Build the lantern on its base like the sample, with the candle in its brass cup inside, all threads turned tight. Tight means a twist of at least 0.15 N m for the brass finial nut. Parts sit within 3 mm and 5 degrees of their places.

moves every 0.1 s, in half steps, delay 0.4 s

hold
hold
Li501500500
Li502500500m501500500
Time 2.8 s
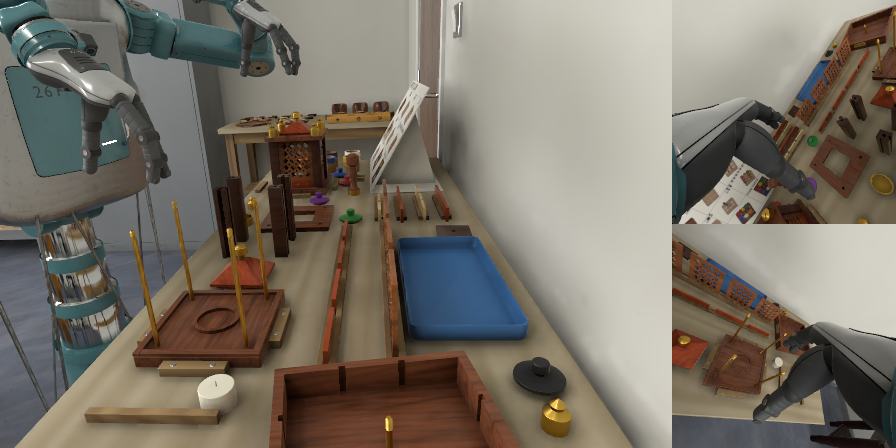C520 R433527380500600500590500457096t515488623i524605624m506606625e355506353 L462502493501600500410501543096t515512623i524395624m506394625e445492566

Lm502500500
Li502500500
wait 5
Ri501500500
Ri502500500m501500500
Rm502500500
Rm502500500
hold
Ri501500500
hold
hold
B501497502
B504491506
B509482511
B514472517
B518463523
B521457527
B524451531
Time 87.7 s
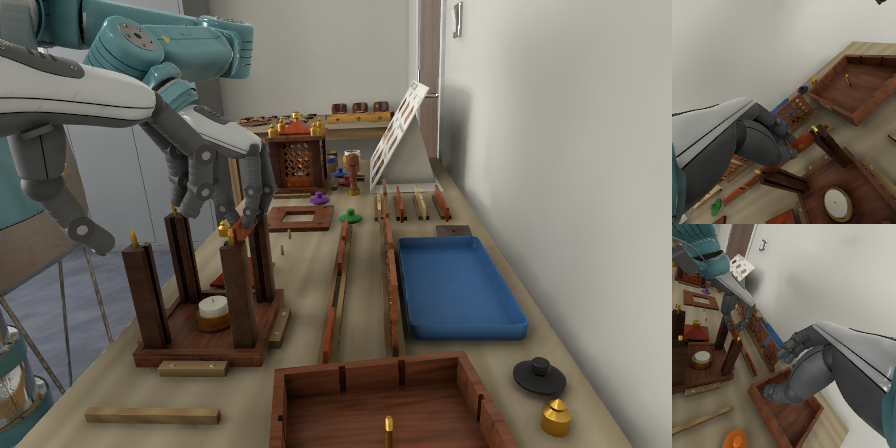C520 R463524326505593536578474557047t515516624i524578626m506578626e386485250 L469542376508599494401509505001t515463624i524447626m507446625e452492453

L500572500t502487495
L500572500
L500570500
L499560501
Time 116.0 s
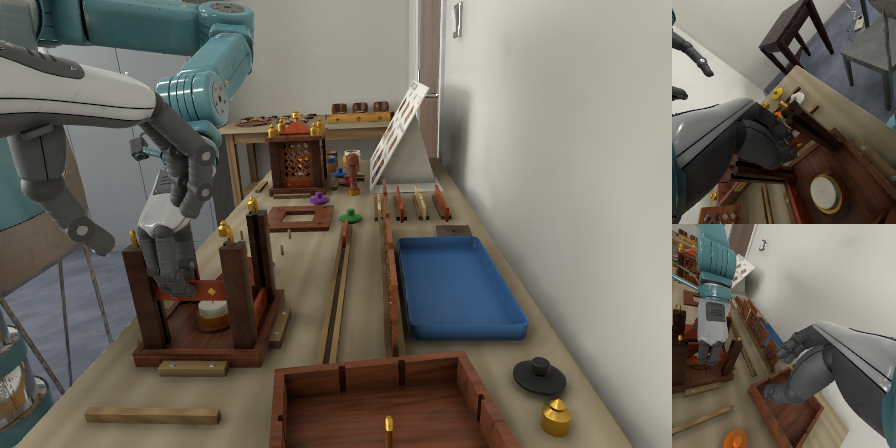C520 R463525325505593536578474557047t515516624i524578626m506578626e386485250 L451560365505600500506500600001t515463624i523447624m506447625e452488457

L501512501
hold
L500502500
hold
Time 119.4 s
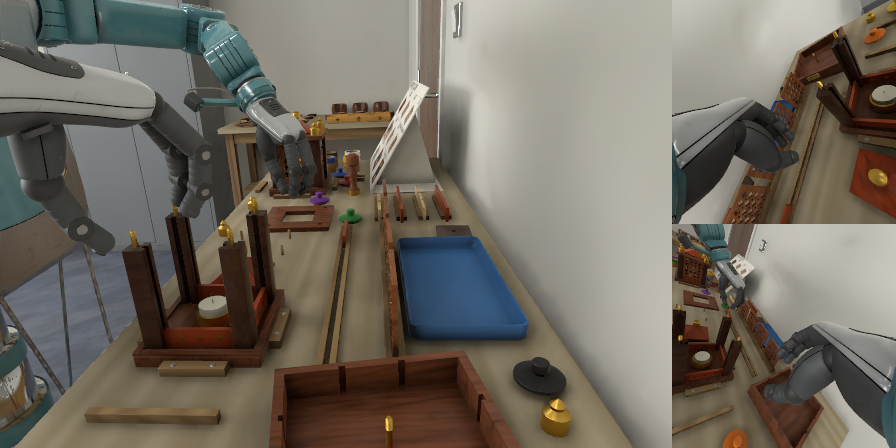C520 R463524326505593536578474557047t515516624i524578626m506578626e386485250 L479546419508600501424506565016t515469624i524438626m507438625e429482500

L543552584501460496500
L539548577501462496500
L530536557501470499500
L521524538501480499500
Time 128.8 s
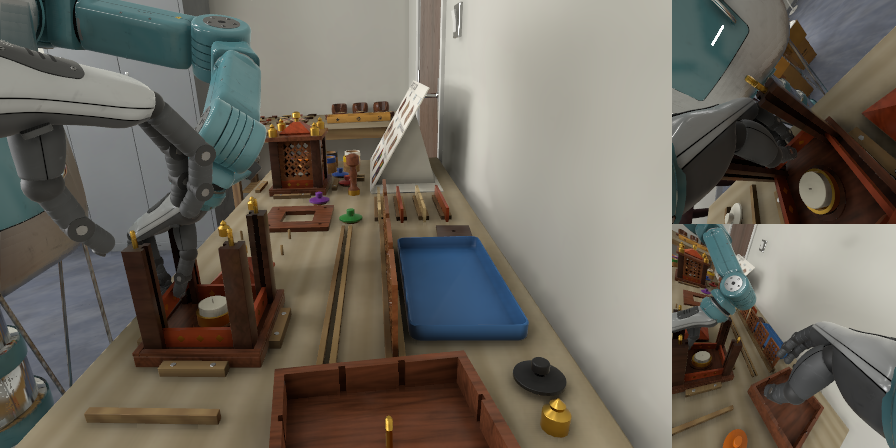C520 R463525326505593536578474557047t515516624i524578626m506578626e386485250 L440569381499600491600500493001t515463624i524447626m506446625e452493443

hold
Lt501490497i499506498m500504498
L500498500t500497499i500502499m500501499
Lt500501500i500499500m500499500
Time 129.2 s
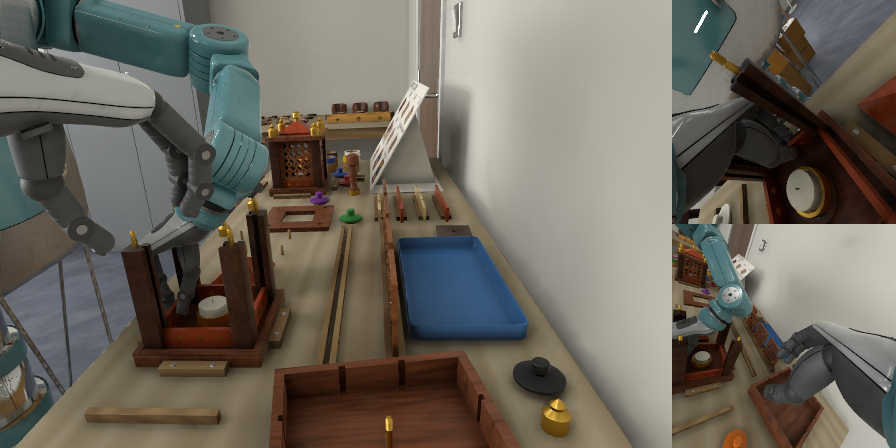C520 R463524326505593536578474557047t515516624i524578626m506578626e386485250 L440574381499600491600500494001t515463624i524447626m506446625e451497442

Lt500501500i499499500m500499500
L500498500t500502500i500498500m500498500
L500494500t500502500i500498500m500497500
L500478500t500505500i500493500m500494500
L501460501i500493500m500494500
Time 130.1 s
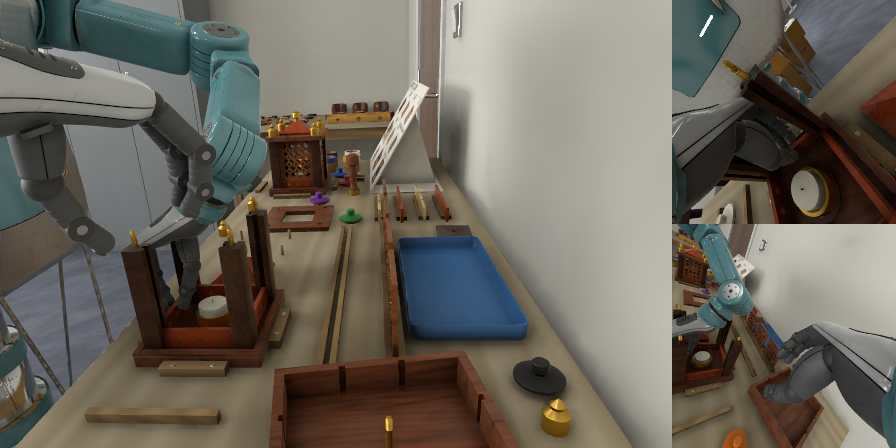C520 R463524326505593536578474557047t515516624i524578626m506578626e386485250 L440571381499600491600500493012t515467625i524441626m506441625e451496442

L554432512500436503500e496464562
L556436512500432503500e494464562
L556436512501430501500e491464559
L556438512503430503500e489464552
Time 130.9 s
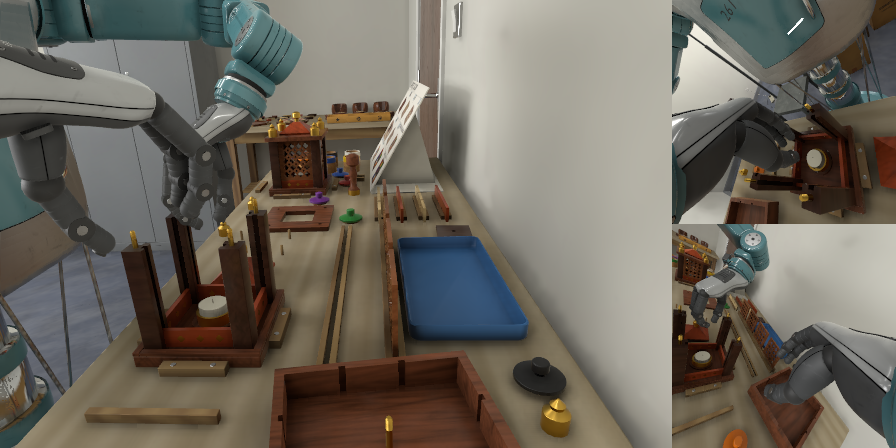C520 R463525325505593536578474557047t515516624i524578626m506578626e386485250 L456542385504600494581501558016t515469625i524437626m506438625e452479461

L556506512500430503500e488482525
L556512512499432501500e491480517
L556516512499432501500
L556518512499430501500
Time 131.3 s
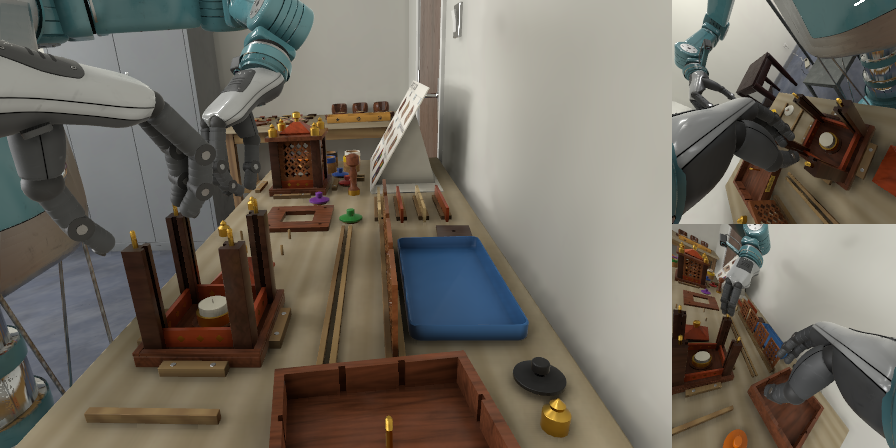C520 R463524326505593536578474557047t515516624i524578626m506578626e386485250 L468534387504600496544502590016t515469625i524437626m506438625e449473470

L556518512499430501500
L556516512499432501500
Re500500500 L554516512499434501500e505464473
Re500498500 L552516511499436501500e507498485
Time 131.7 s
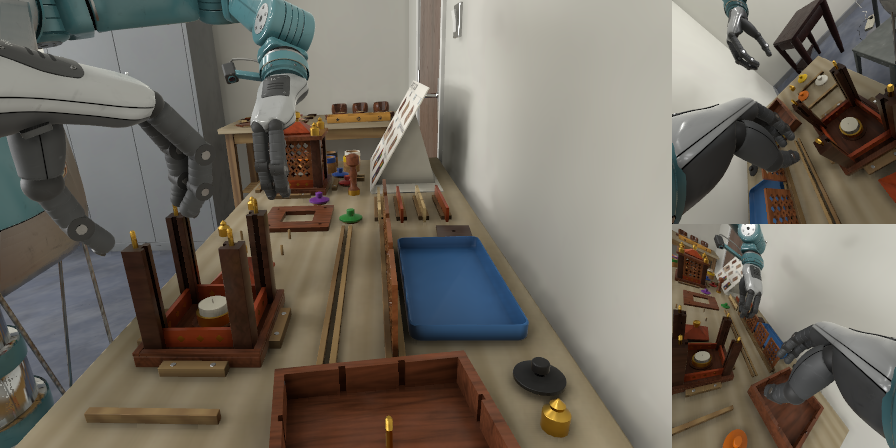C520 R463524325505593536578474557047t515516624i524578626m506578626e386485250 L480537390504600497496503600016t515469625i524437626m506438625e447468475

L552518511499434501500e507530496
L556516512497430500500e509540494
L559516512499428499500e512540483
L559516512499428499500e515534469
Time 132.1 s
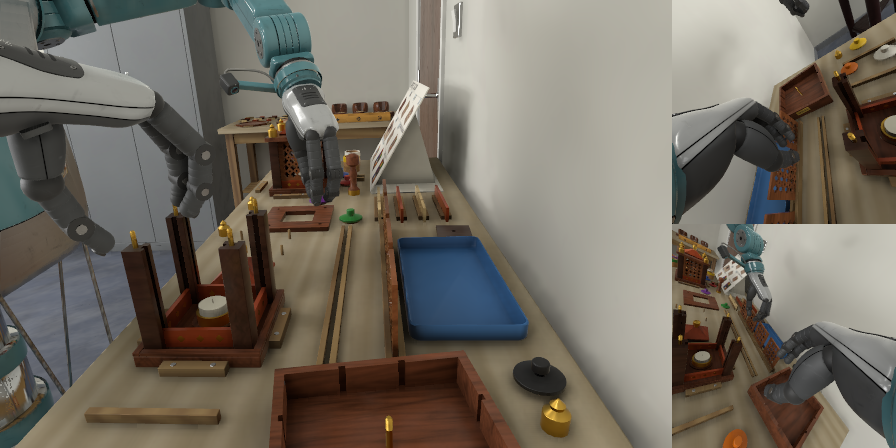C520 R463524325505593536578474557047t515516624i524578626m506578626e386485250 L491541392504600498450503587016t515469625i524437626m506438625e448461471

L555518511499432499500e513526465
L552516511497436497500e513522459
L542512509499448499500
L528508506499462499500
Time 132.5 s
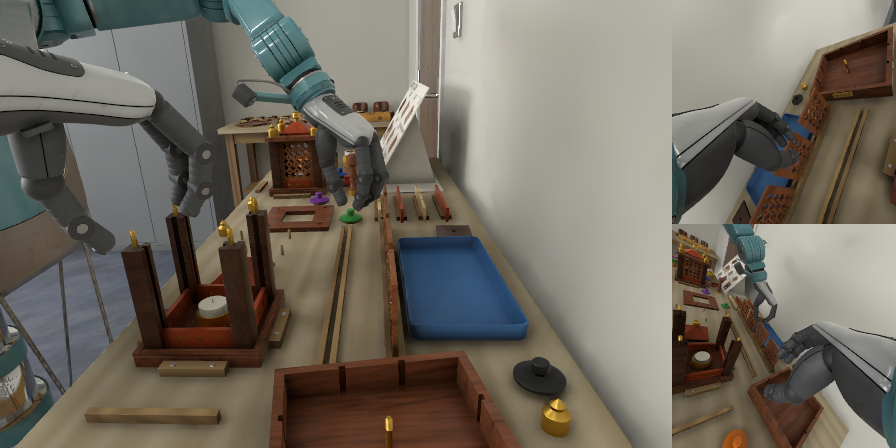C520 R463524326505593536578474557047t515516624i524578626m506578626e386484250 L503544394504600499415504553016t515469625i524437626m506438625e449467469

L517504503500478500500
L507504501500490500500
hold
hold
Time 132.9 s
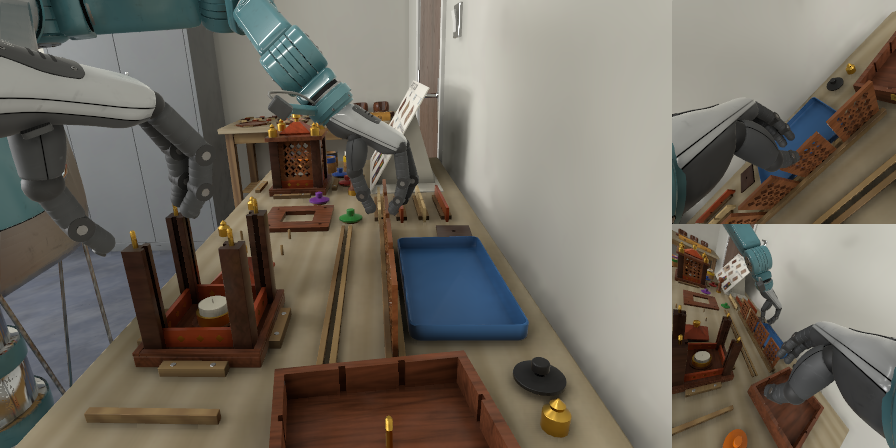C520 R463525325505593536578474557047t515516624i524578626m506578626e386485250 L513547396505600499401505514016t515469625i524437626m506438625e452472461

L501518501
L503536503501500501500
L501548501
L503544500
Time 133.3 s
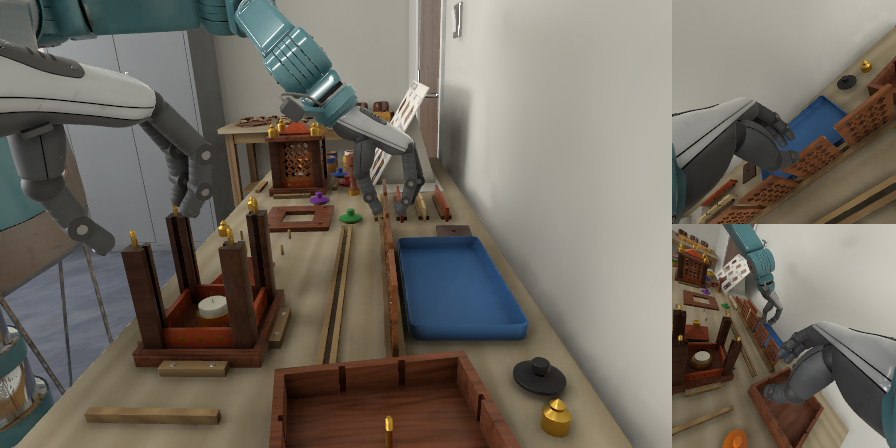C520 R463524326505593536578474557047t515516624i524578626m506578626e386485250 L514548397505600499400505507016t515469625i524437626m506438625e453474458

L500528500
L500512500
hold
hold
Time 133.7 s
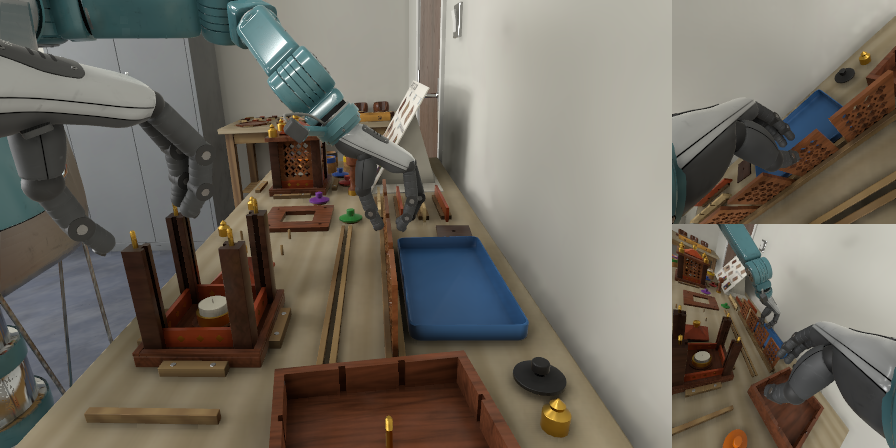C520 R463524326505593536578474557047t515516624i524578626m506578626e386485250 L515555397504600500400504507016t515469625i524437626m506438625e453477457

hold
Lt500494500i500506500m500505500
L500502500
Lt500494500i499507500m500505500
Lt500494500i499507500m500506500
Lt500495500i500507500m500505500
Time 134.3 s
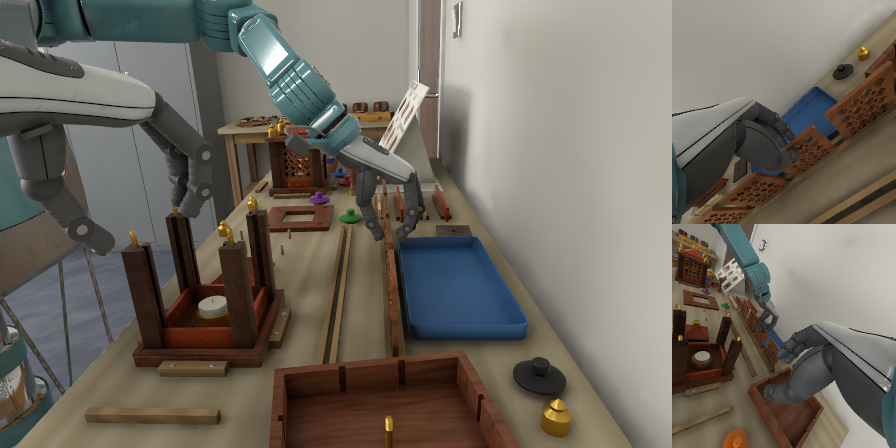C520 R463524325505593536578474557047t515516624i524578626m506578626e386485250 L515557397504600500400504507016t515469625i524437626m506438625e453480456

Lt500499500i500502499m500506500
Lt500494498i499505498m500502499
L500498500t501488495i498506497m499503497
L500480500t502481493i499506497m499503496
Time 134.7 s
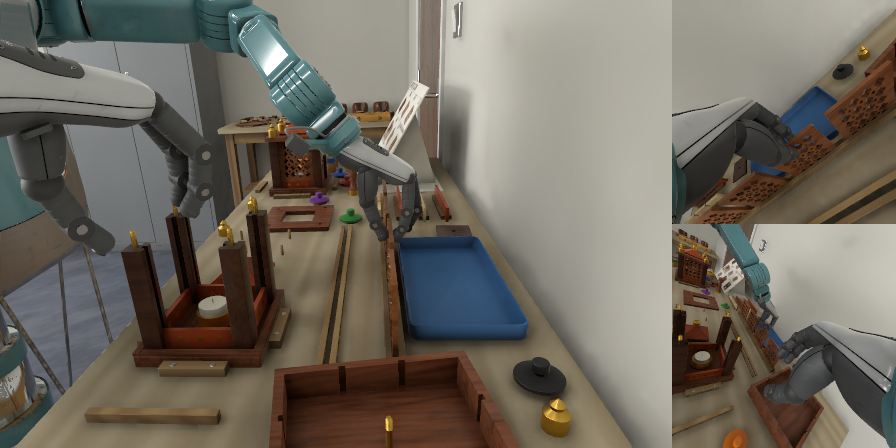C520 R463524325505593536578474557047t515516624i524578626m506578626e386485250 L515558397504600500400504507004t515463625i524444626m507443626e453480456

L501458501i499505497e500468506
L500446500t502484494i499505497m500503498
L500446500i498505497m500503499
L500464500
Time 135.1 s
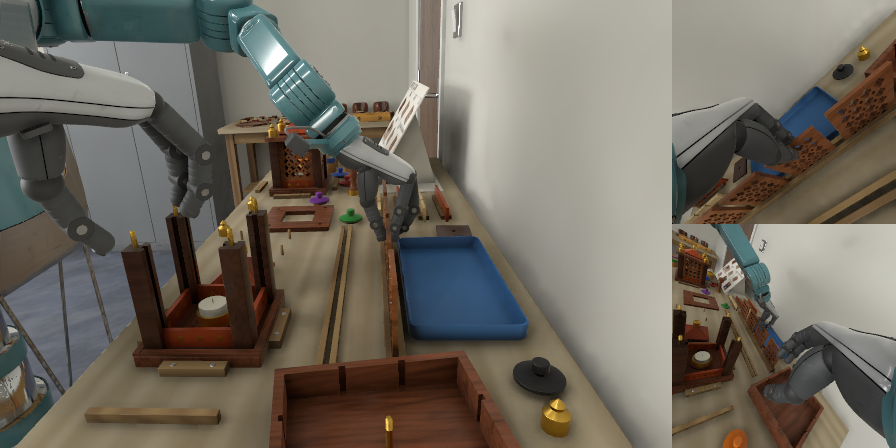C520 R463524325505593536578474557047t515516624i524578626m506578626e386485250 L515557397504600500400504507002t515464625i524448626m507446625e453480456

L501482501
hold
hold
hold
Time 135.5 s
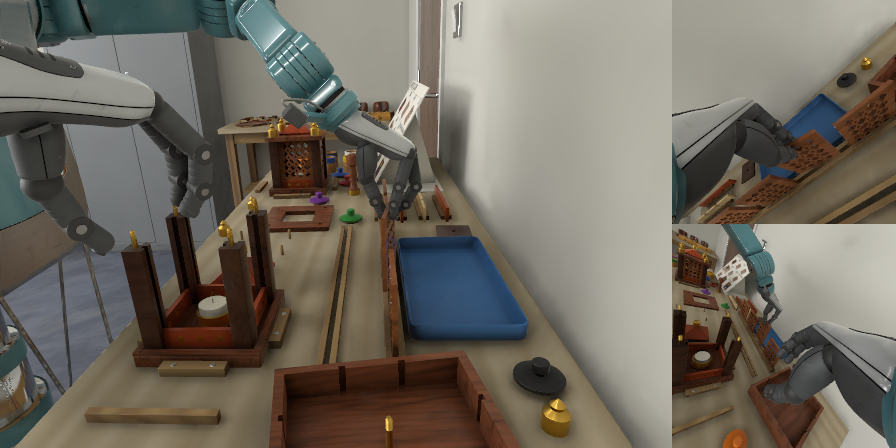C520 R463524325505593536578474557047t515516624i524578626m506578626e386484250 L515548397504600499400504507001t514463625i524449626m506445625e453474458

L486490494500498500500
L470476487500496500500
L448456478500494500500
L431442472499492501500t505484495i499504498m500506498e496454501
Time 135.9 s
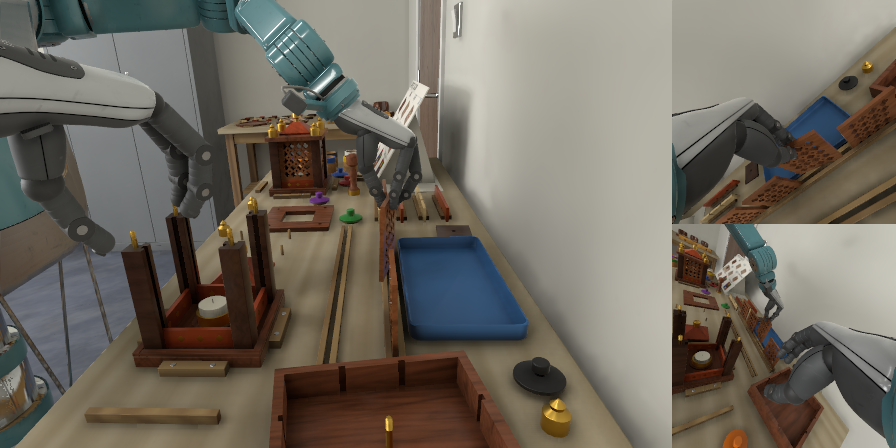C520 R463524326505593536578474557047t515516624i524578626m506578626e386484250 L515546397504600500400504507001t514463624i523449626m506445625e453473458

L423436469499492501500
L420434467499492501500
L418434465499492501500
L417434467500492503500
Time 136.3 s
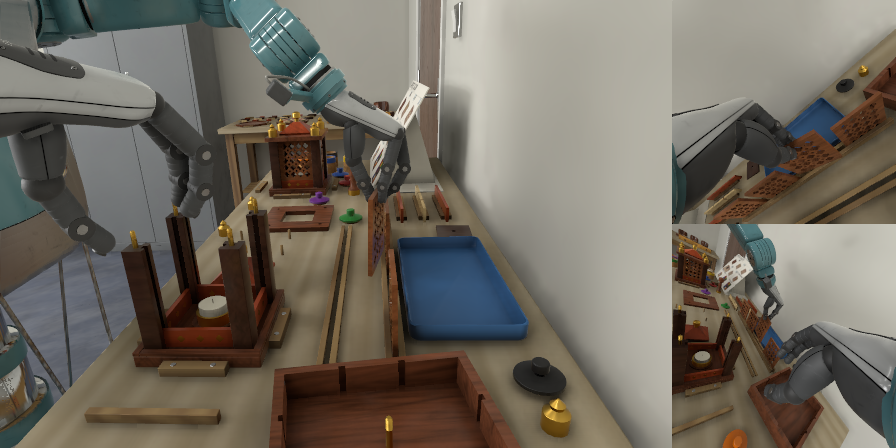C520 R463524326505593536578474557047t515516624i524578626m506578626e386484250 L509541395504600499400505505001t514463624i523449626m506445625e452470459

L418432465500492503500e493454473
L418434465499492501500e490448467
L421440465499492501500
L428450469499492501500
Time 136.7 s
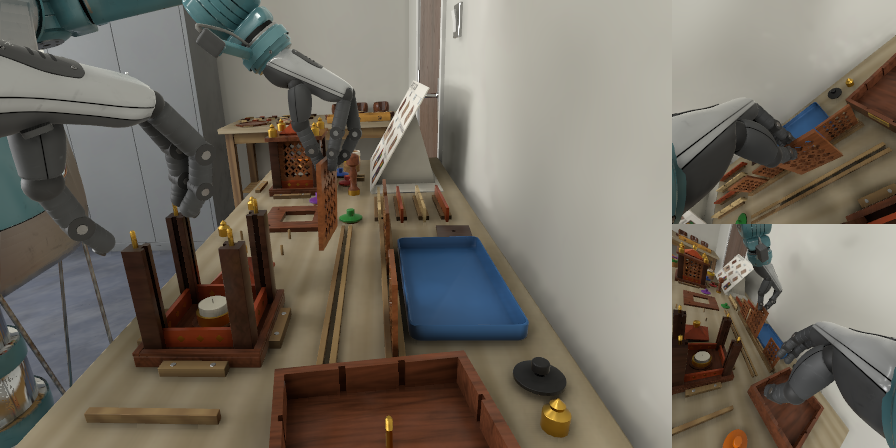C520 R463524326505593536578474557047t515516624i524578626m506578626e386485250 L493527388504600498400504499001t514463625i523449626m507445625e451460458

L449486480500494503500
L472518488
L489538494
L497538497
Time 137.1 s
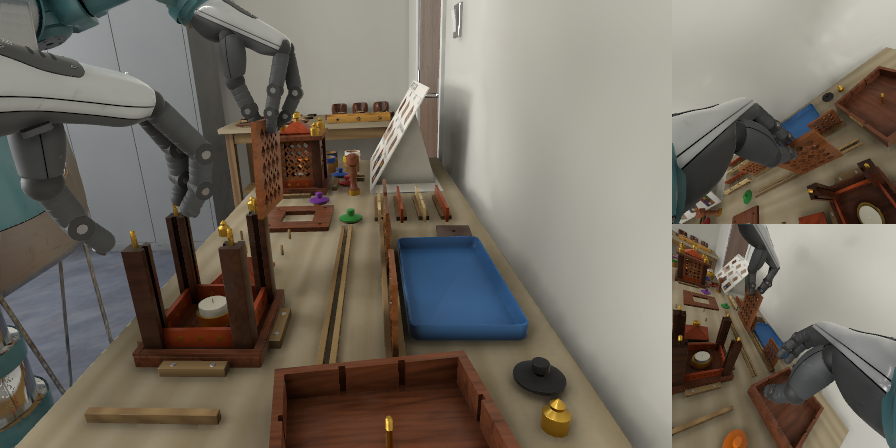C520 R463524325505593536578474557047t515516624i524578626m506578626e386485250 L476514381504600497400504493001t514463625i523449626m507445625e450450452

L500528500
L500514500
hold
hold
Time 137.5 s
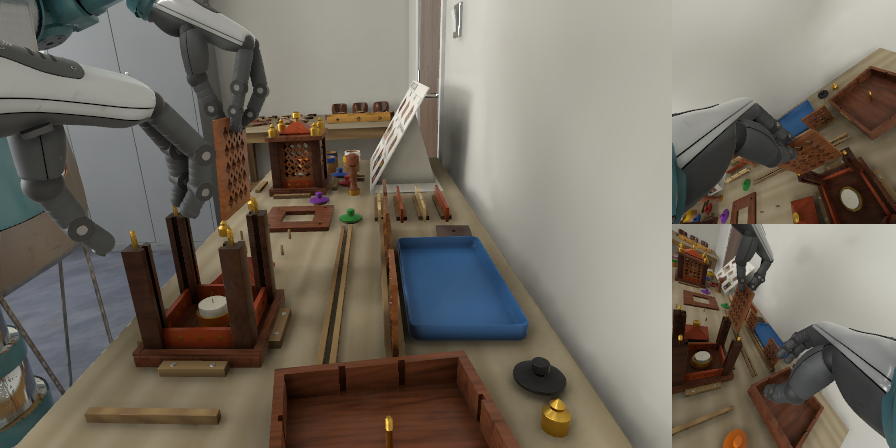C520 R463525326505593536578474557047t515516624i524578626m506578626e386485250 L468515378503600497401503490001t514463625i523449626m507445625e450450448

Lt506483494i499503498
hold
hold
L501500501500498497500
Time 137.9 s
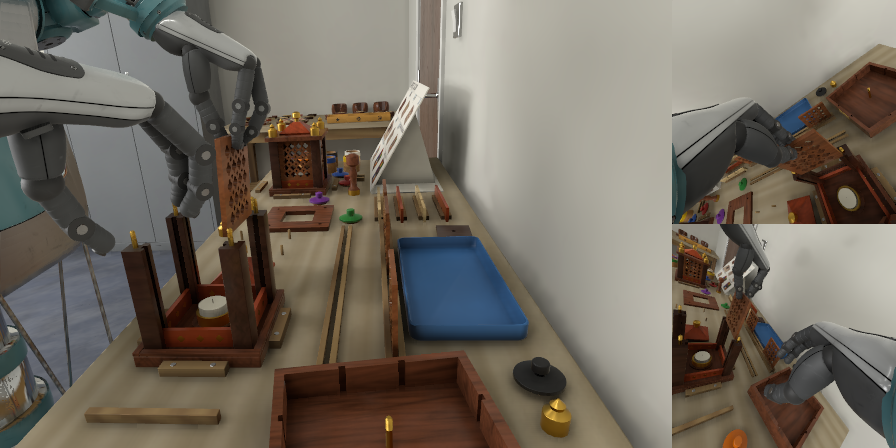C520 R463524326505593536578474557047t515516624i524578626m506578626e386485250 L468519378503600497400503490001t514463625i523449626m507445625e451453447

L503502500501498493500
L503506500501498493500
L500510500
L500512500
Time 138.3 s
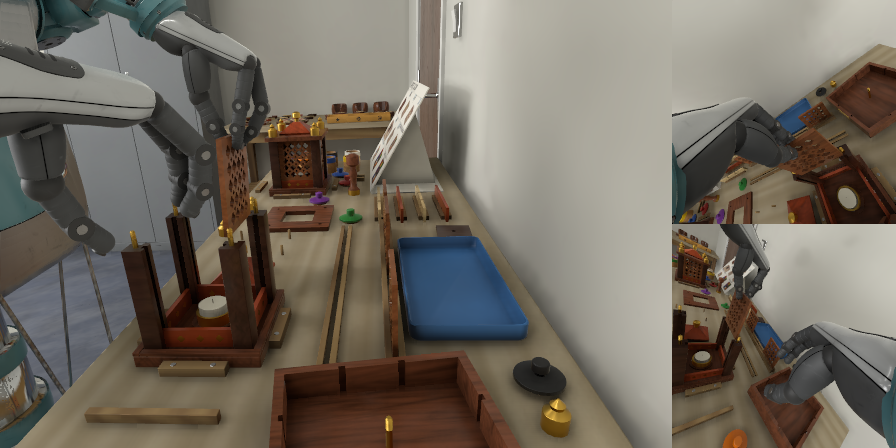C520 R463524326505593536578474557047t515516624i524578626m506578626e386485250 L468519378503600497401503490001t515463625i523449626m507446625e451453447

L500510500
L500508500
Le499494499
hold
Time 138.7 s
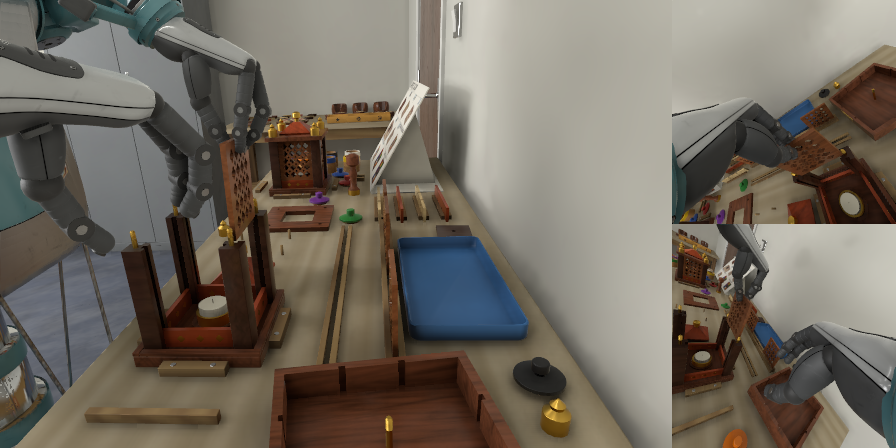C520 R463524325505593536578474557047t515516624i524578626m506578626e386485250 L469520378507600498401506489001t515463625i523449626m507446625e451453446

hold
L499496499
L499492499
L501490499
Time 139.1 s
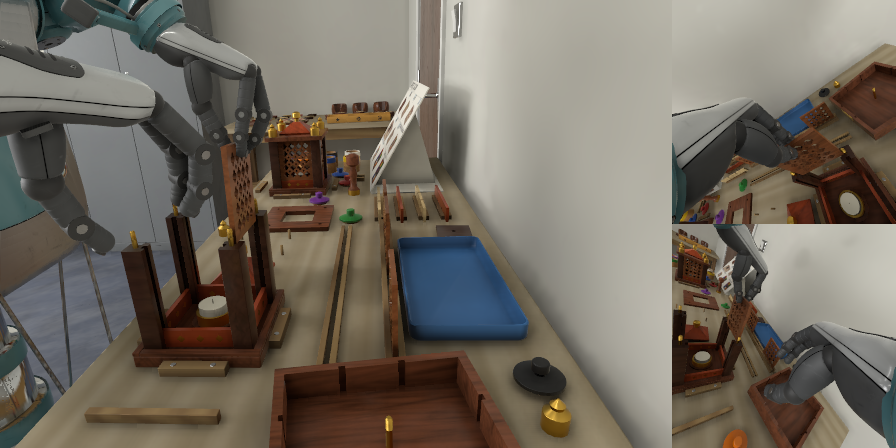C520 R463524326505593536578474557047t515516624i524578626m506578626e386485250 L469521378507600498401507489001t515463625i523449626m507445625e451453446

hold
L500496500
hold
hold
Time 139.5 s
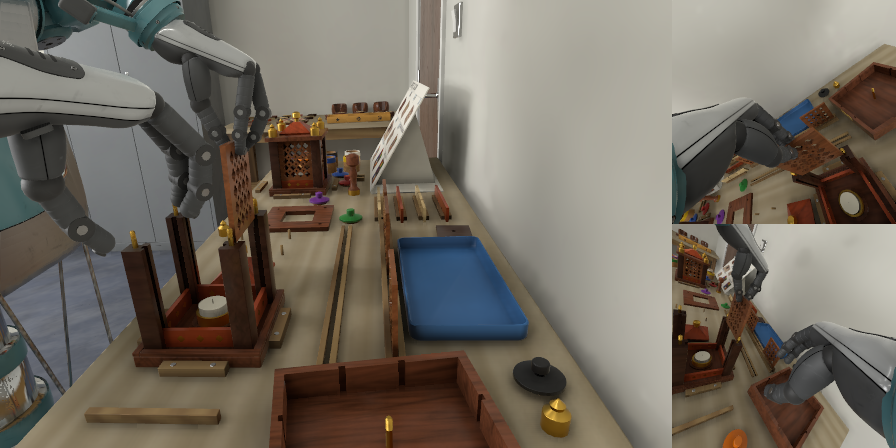C520 R463525325505593536578474557047t515516624i524578626m506578626e386485250 L469520378507600498401506489001t515463625i523448626m507446625e451453446

hold
L500500500504502499500
L500502500510506499500
L500502500510508499500
L501502499
hold
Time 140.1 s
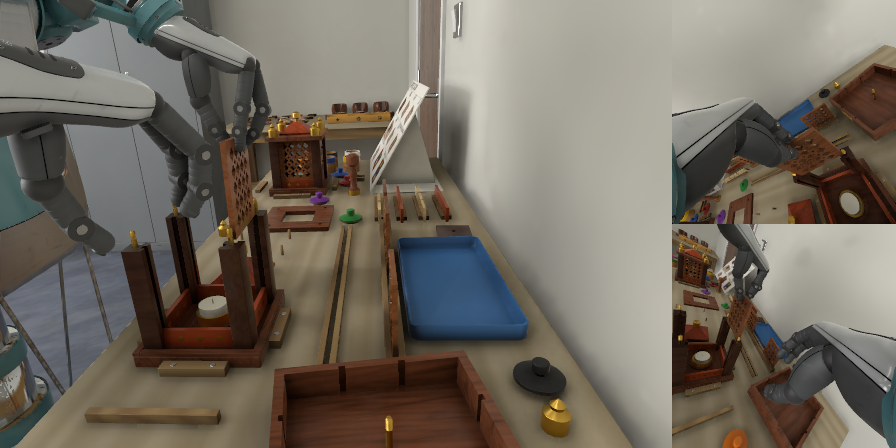C520 R463524326505593536578474557047t515516624i524578626m506578626e386485250 L469520378507600498401506489001t515463625i523448626m507446625e451452446

L500502500
L497502500
hold
hold
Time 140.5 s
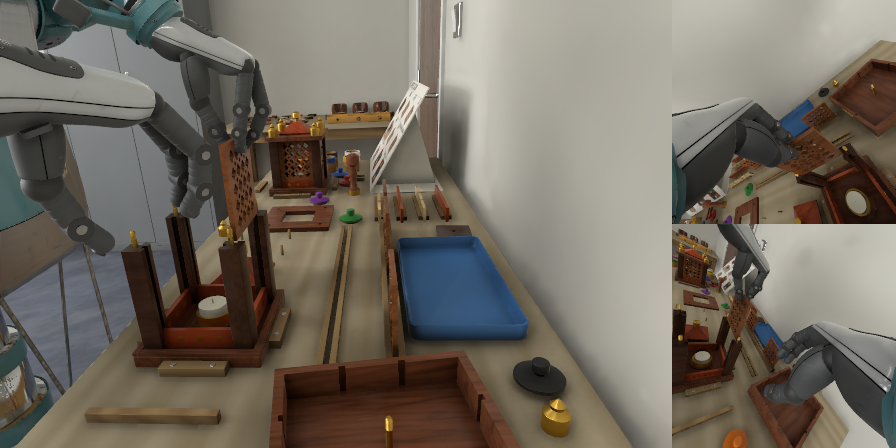C520 R463524325505593536578474557047t515516624i524578626m506578626e386485250 L469520378508600503401508493001t515463625i523448626m507446625e451452444

hold
L501500501
L503500500
L503502500
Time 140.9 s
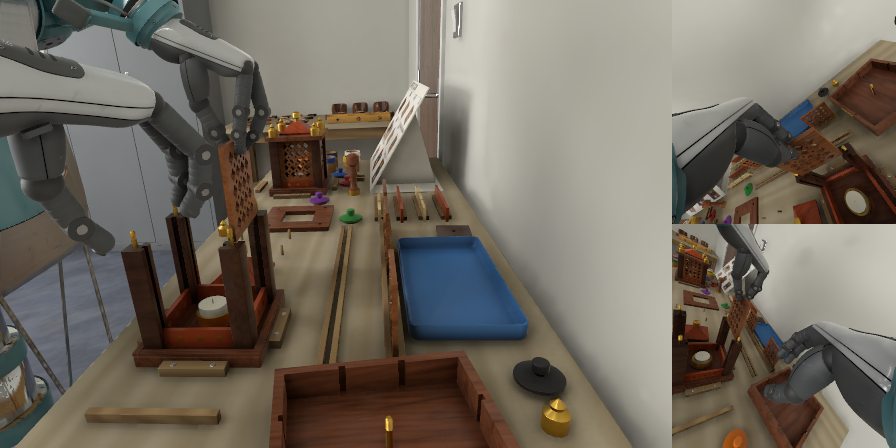C520 R463524326505593536578474557047t515516624i524578626m506578626e386485250 L469520378508600503401508493001t515463625i523448626m507446625e451452444

L499502499
hold
L497500500
L499502501
L500506500
L501508501
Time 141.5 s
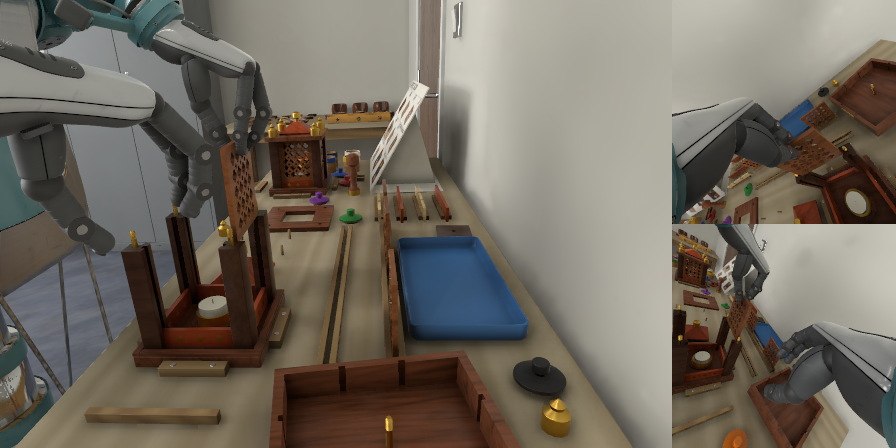C520 R463524326505593536578474557047t515516624i524578626m506578626e386485250 L469521378508600503401508493001t515463625i523448626m507446625e451452444

L501506501
hold
hold
L500522503
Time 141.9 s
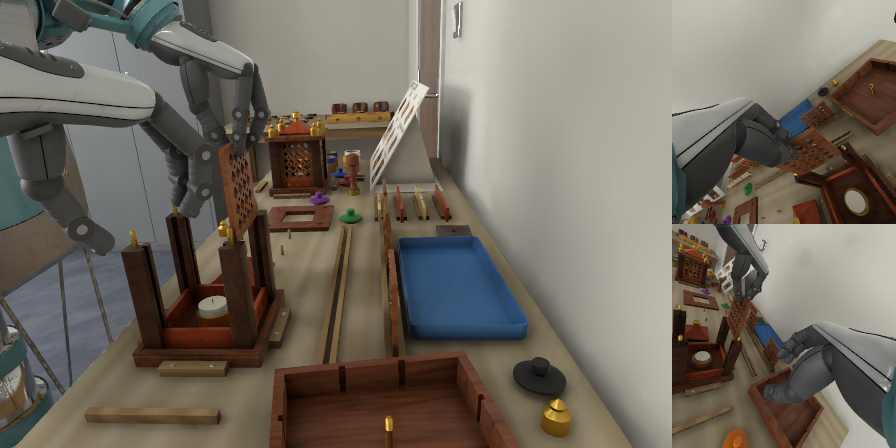C520 R463524326505593536578474557047t515516624i524578626m506578626e386485250 L469521378508600503401508493001t516463625i523448626m507446625e451452444

L500544503499502501500
L500566503497502500500t502484494i500503498m499506497
L501572501496502499500e510540496
L499574499e509538489
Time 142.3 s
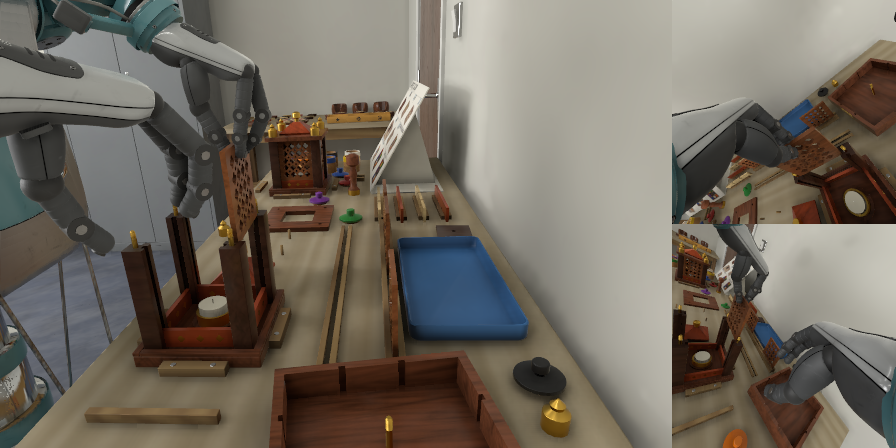C520 R463524325505593536578474557047t515516624i524578626m506578626e386485250 L469521378508600503401508493001t516463625i523448626m507446625e451452444

L499572499
L500564500500500500500
L500552500
L500532497
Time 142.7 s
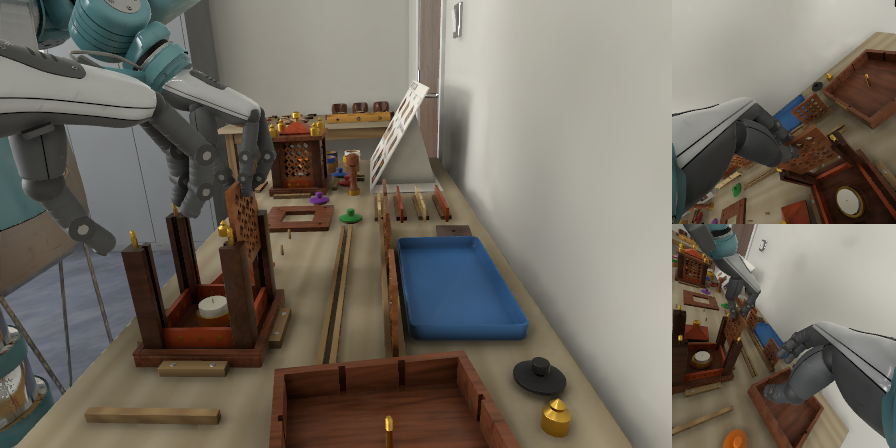C520 R463525326505593536578474557047t515516624i524578626m506578626e386485250 L469535378508600501400508495001t517463625i524448626m507445625e453460443

L500514497e501520501
hold
hold
hold
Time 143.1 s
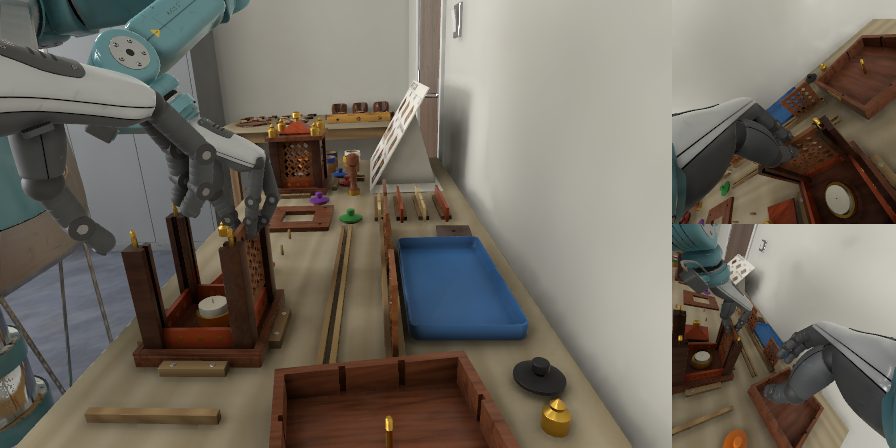C520 R463524326505593536578474557047t515516624i524578626m506578626e386485250 L469547378508600501400508495001t517463625i524448626m507445625e454468441

hold
L500500500t501484494i499502498
hold
Lt501486496i500502499m499505498
Lt501494499i500501500m500502499
L500498500t500501500i500499500m500499500
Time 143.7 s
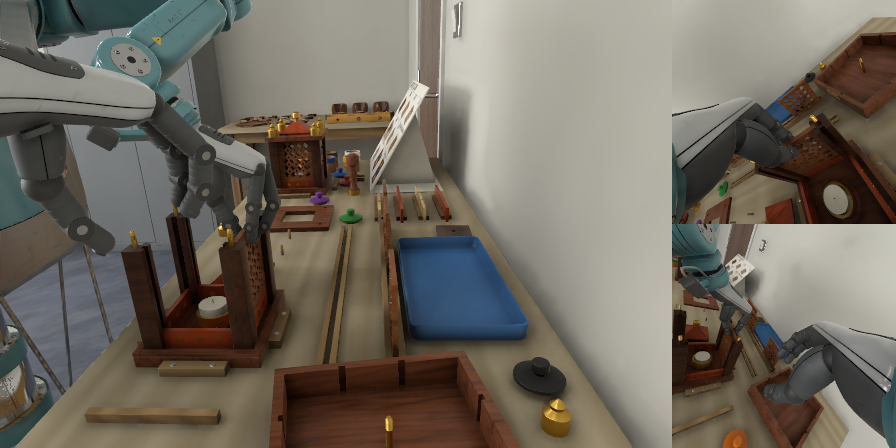C520 R463524326505593536578474557047t515516624i524578626m506578626e386484250 L469548378508600501400508495001t517463625i524448626m507445625e454470441

hold
Lt500502499i500498500m500498499
L500498500t500501500i500496501m500497500
L500496500t501503499i501492501m500495500
L500480500t500506499i500485499m500494500
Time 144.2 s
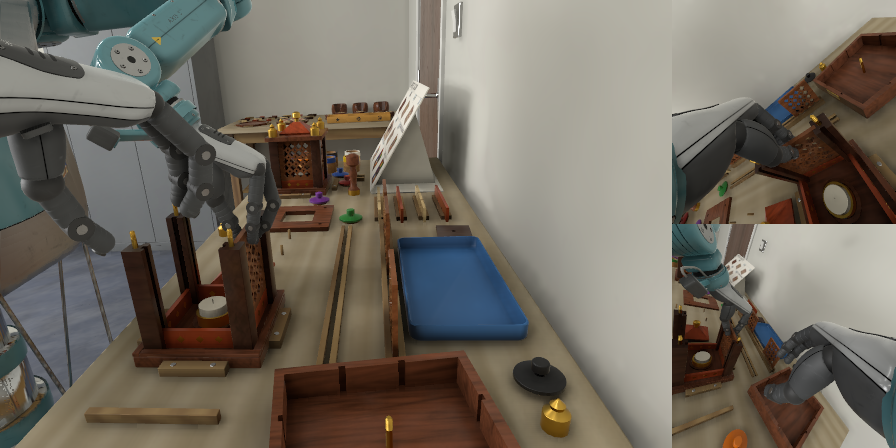C520 R463524326505593536578474557047t515516624i524578626m506578626e386484250 L469548378508600501400508495004t516465625i524448626m507444626e454470441

L500462500t499505499i500488499m500496500
L506454506t499501500i500491499
L515454516t499498500i500499499
L538472539499502501500
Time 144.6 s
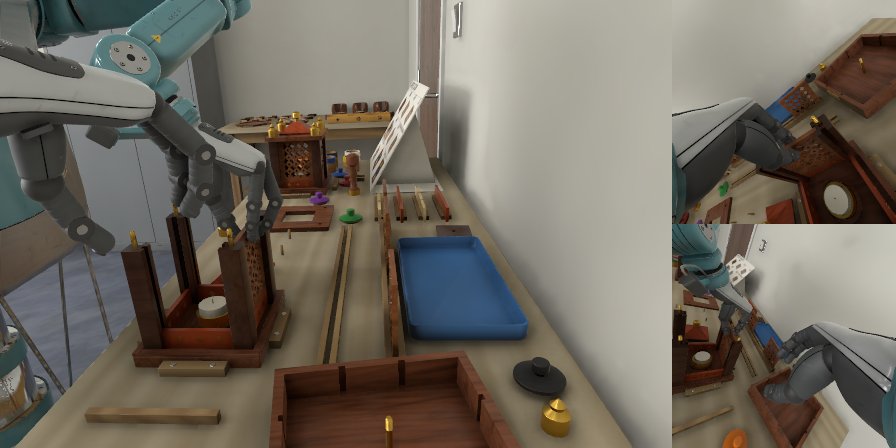C520 R463524326505593536578474557047t515516624i524578626m506578626e386484250 L469547378508600501400508495009t517468625i523446627m507441625e454470441

L560494562499506501500e492486572
L575512577500506503500e488492582
L581518583501506501500
L581518583500506500500
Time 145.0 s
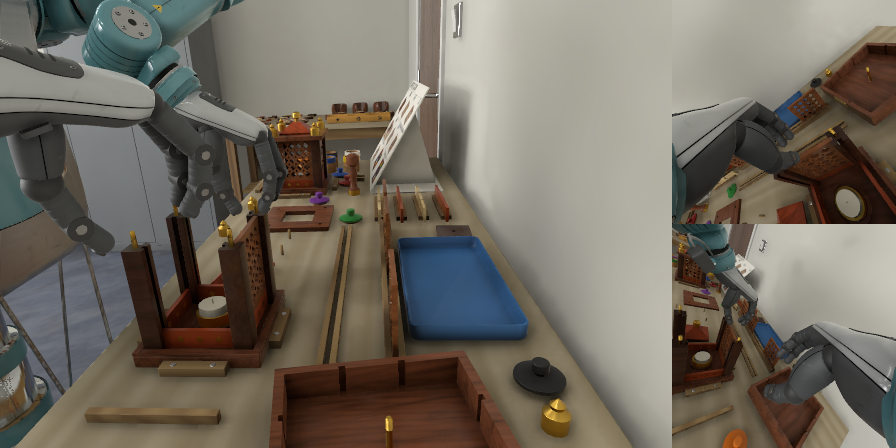C520 R463524325505593536578474557047t515516624i524578626m506578626e386484250 L471538380508600501400508495018t516470624i523436626m507438625e454465444

L580522584499506501500
L584520583499506501500e481512561
L582520584500506500500e482508548
L580518582500506500500e485508537
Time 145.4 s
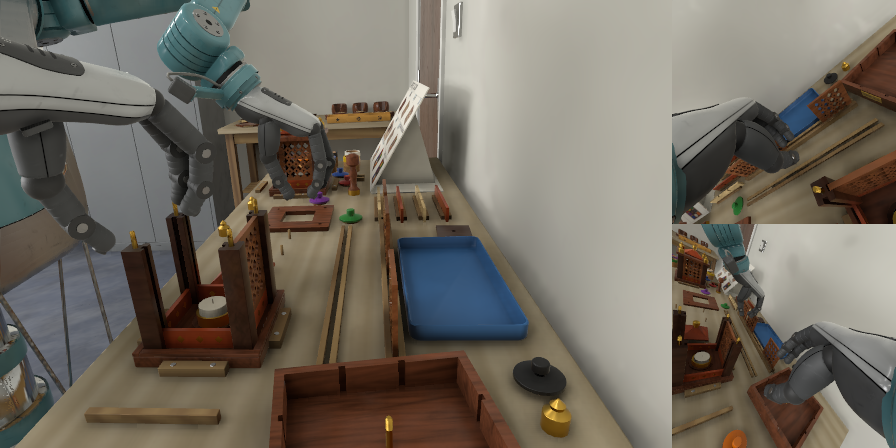C520 R463524325505593536578474557047t515516624i524578626m506578626e386484250 L486540396506600500400506499016t515469624i523437625m507438625e451463460

L577516579500506500500e488512528
L563516564e491512520
L546512547499504499500e497508508
L528506526e499504504
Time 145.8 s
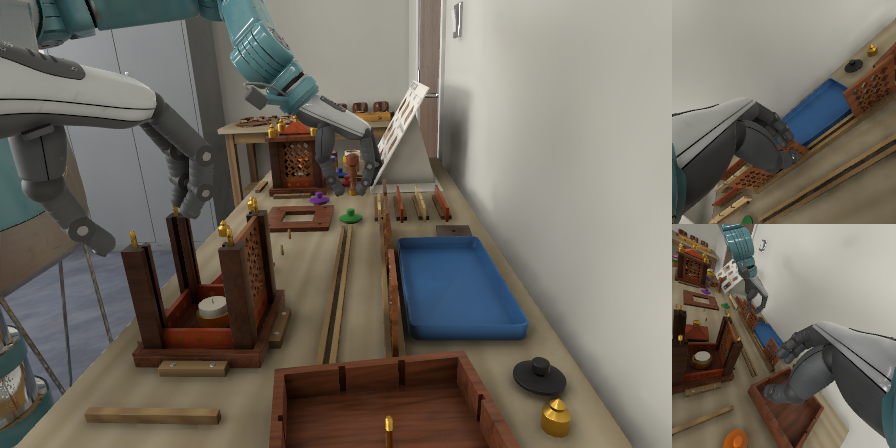C520 R463525326505593536578474557047t515516624i524578626m506578626e386485250 L503545413505600500400505504016t515469624i523437625m507438625e448466473

L514502511
hold
hold
hold
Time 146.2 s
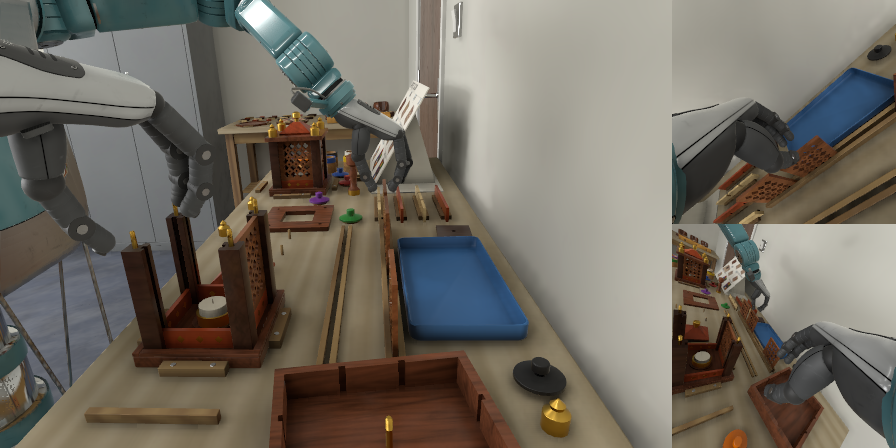C520 R463524326505593536578474557047t515516624i524578626m506578626e386485250 L515547425505600499400505507016t515469624i523437625m507438625e446468478

L500520500501500501500
L501538501
L501546501501500501500
L500542500
L500528500
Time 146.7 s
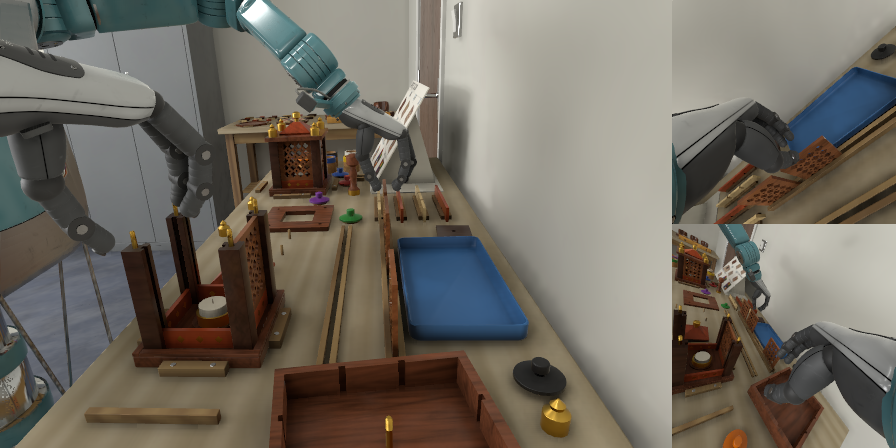C520 R463524326505593536578474557047t515516624i524578626m506578626e386485250 L516548426505600499400506507016t515469624i523437625m507438625e446468478

hold
hold
hold
L500502500t500496500i500504500m500505500
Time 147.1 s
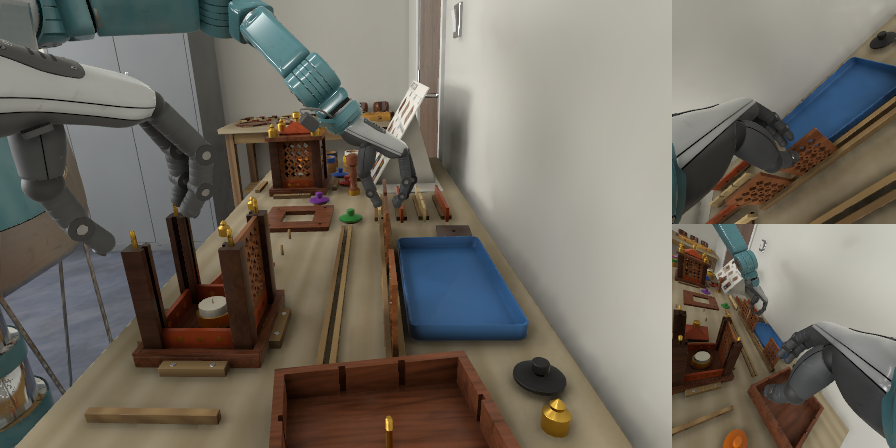C520 R463524326505593536578474557047t515516624i524578626m506578626e386485250 L517556426504600500400504507016t515469624i523437625m507438625e447474476

hold
L500502500i500504500m500505500
Lt500497500i500505500m500505500
Lt500497500i500505500m500505500
Lt500497500i500505500m500505500
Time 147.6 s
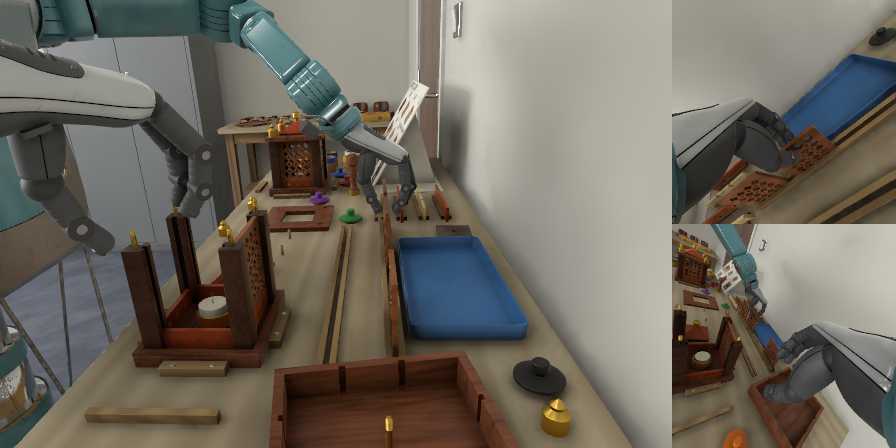C520 R463524325505593536578474557047t515516624i524578626m506578626e386485250 L517558426504600500400504507013t515467624i523439625m507440625e447475476

Lt499501500i500505500m500501500
L500498500t500498499i500501499m499502499
L500480500t500492498i499502499m499504498
L500458500t501486496i499503498m499506497e497468503
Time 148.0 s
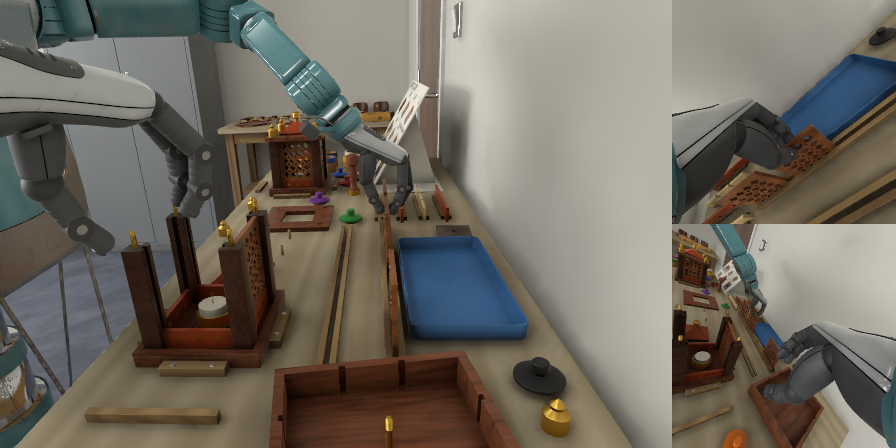C520 R463524326505593536578474557047t515516624i524578626m506578626e386485250 L517558426505600500400505507004t516464624i524445625m507445626e447475476

L500446500t501486496i499505498e496460504
L499448499i499506498m499507497e494466506
L500466500e494484508
L500480500e499488501
